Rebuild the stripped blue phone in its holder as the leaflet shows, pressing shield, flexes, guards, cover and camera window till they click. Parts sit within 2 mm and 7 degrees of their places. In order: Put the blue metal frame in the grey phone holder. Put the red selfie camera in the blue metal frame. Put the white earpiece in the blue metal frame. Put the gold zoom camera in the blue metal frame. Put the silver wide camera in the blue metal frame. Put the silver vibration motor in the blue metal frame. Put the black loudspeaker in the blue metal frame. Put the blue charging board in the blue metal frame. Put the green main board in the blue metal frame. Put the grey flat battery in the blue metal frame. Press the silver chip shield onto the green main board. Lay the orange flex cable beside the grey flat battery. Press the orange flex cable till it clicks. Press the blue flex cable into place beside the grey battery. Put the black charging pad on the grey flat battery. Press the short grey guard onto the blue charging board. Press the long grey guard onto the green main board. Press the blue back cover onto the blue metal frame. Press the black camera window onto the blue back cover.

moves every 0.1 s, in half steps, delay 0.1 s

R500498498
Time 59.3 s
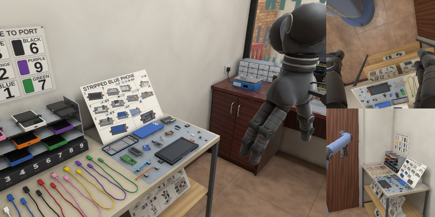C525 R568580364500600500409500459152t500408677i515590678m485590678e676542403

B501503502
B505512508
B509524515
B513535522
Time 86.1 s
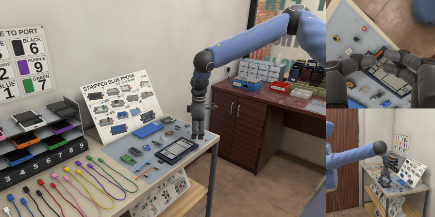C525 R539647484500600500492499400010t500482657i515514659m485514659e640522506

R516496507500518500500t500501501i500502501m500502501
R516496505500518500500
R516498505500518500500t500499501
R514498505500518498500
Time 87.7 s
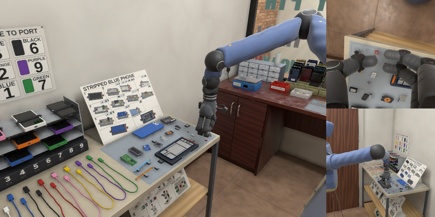C525 R553650492500600499441500419010t500483658i515515660m485515660e654528509

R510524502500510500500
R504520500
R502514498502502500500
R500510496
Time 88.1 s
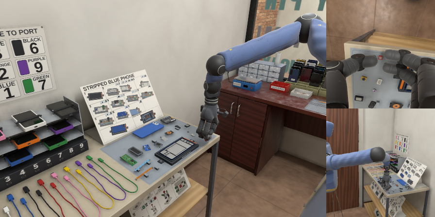C525 R555655492500600499436499423010t500483658i515515660m485515660e655531510

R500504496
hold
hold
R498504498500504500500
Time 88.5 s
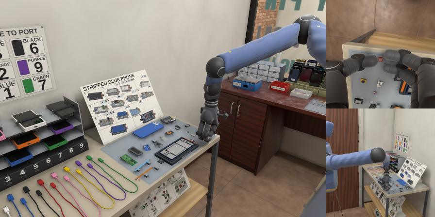C525 R555656492500600500436500423010t500483658i515515660m485515660e655531510

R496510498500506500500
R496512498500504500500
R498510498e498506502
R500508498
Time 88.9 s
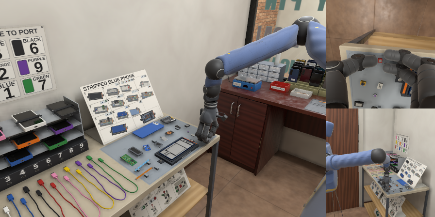C525 R554659492500600499434500425010t500483658i515515660m485515660e653533511

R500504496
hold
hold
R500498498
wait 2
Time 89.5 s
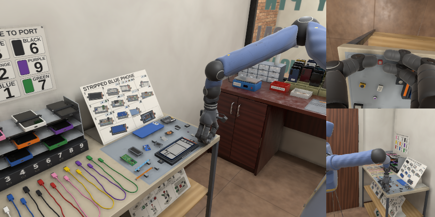C525 R554660492500600499434500425010t500483658i515515660m485515660e653533511

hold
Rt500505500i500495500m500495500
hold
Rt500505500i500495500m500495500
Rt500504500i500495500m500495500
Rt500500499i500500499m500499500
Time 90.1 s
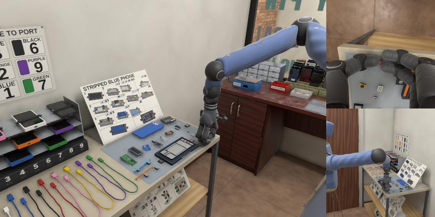C525 R554660492500600499434500425002t500487659i515510660m485512661e653533511

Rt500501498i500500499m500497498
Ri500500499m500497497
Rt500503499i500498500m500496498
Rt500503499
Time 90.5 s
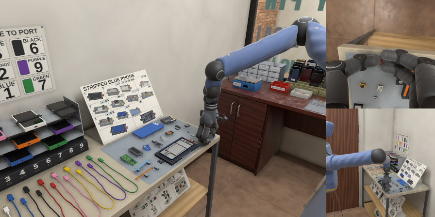C525 R554660492500600499434500425002t500486658i515510659m485512660e653533511

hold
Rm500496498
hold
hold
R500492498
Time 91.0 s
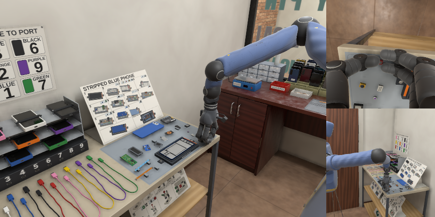C525 R554660492500600499434500425001t500487659i515508659m485512661e653533511

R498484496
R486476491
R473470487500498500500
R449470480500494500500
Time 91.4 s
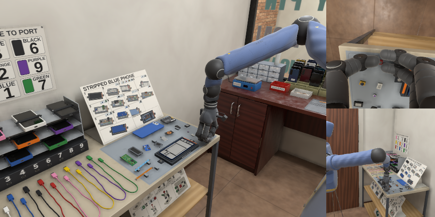C525 R552657491500600499434500425001t500487659i515508659m485512661e651531510

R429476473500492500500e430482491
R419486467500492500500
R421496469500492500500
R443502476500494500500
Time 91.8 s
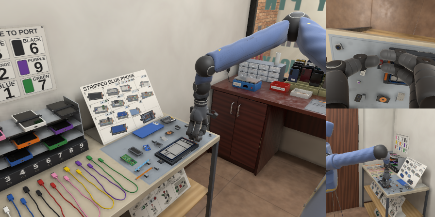C525 R537653486500600499438500422001t500487659i515508659m485512661e635528508

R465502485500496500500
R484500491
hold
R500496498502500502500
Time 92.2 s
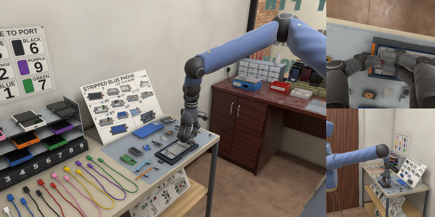C525 R531654483501600499440500420001t500487659i515508659m485512661e630529507

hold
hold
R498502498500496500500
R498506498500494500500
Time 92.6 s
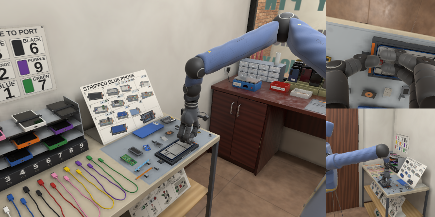C525 R531654483500600500440500420001t500487659i515508659m485512661e630529507

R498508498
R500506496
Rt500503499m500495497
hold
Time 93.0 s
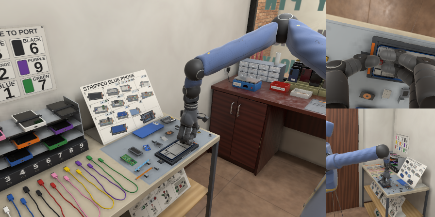C525 R530656483500600499442500418000t500487659i515508659m485512661e629530508

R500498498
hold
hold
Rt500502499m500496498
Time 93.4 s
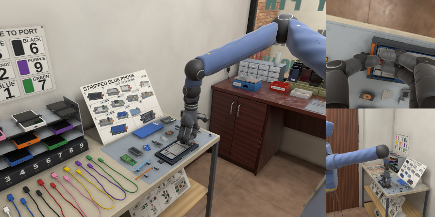C525 R531656483500600500442500418000t500487659i515508659m485512661e629530508

Rt500501500m500499500
Rt500499500i500501500m500501500
Rt500497500i500503500m500502500
Rt500496500i500504500m500504500
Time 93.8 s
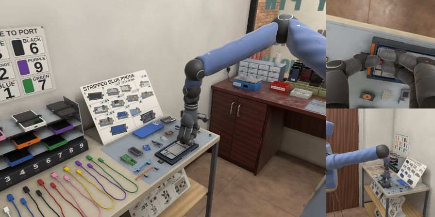C525 R531656483500600500442500418002t500486659i515509659m485512661e629530508

Rt500495500i500505500m500505500
Rt500495500i500506500
Ri500505501m500502499
Rm500500499
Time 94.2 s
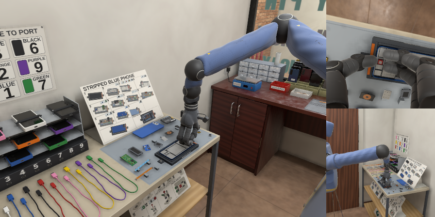C525 R531656483500600499442500418013t500481659i515515659m485517661e629530508

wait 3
R500496498
hold
R498494498t500501500
R498490498t500502500e500494498
R500488496
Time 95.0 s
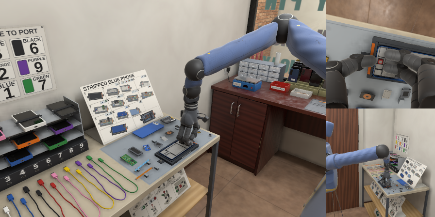C525 R530656483500600499442500418013t500481659i515516660m485517660e629529507

hold
hold
hold
hold
R500494498
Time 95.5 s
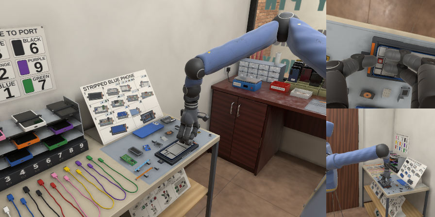C525 R531655483500600499442500418012t500482659i515516660m485517660e629529507

R500490500
R504486508500504500500
R507488522500510500500
R514492547502520500500
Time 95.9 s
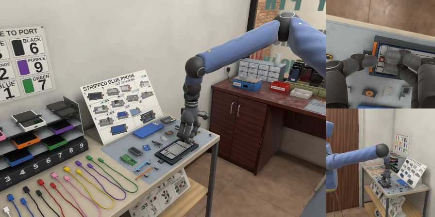C525 R531653486500600499439500420012t500482659i515516660m485517660e631528507

R521496565502526500500
R525500575500530500500e536514509
R525504573500530500500e530512507
R516508553502524500500
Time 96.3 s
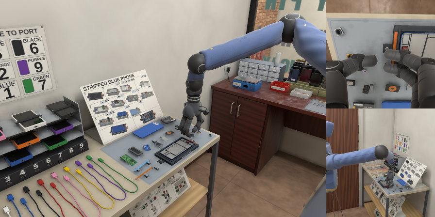C525 R536654501500600499424499435012t500482659i515516660m485517660e639530509

R509510530502514500500
R504510512
R502506502
hold
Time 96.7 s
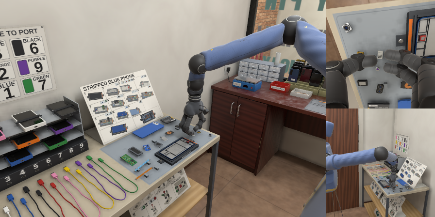C525 R537656506500600500420500440012t500482659i515516660m485517660e640532510

hold
hold
R500506496500502500500
R500512496
R500514496
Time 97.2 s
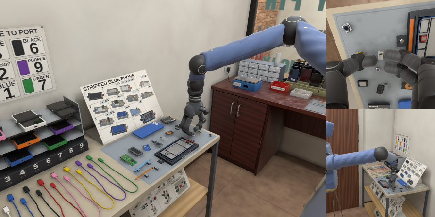C525 R537657506500600500420500440012t500482659i515516660m485517660e640533510

R500512498
R500508496
R500504496
hold
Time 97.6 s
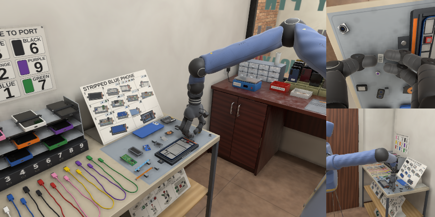C525 R537660506500600500420500440012t500482659i515516660m485517660e640535511

R500500498
hold
hold
hold
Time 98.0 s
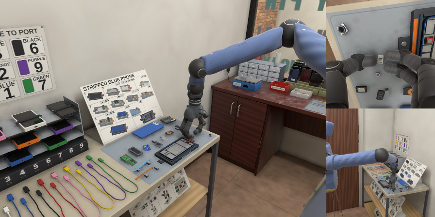C525 R537661506500600500420500440012t500482659i515516660m485517660e640535511

Rt500505500i500495500m500495500
hold
Ri500495500m500495500
Rt500501500i500499500m500495500
Rt500501499i500499499m500499499
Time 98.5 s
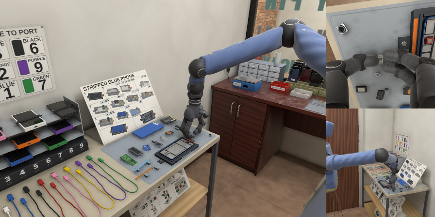C525 R537660506500600500420500440005t500485659i515513661m485512661e640535511

Rt500503497i500498498m500498498
hold
Rt500504498i500497499m500497499
hold
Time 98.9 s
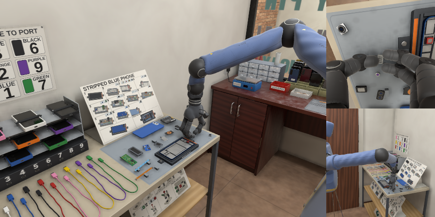C525 R537661506500600500420500440005t500485658i515513660m485513660e640535511

hold
R498490498m500497498
R498484496
R497476484500498500500
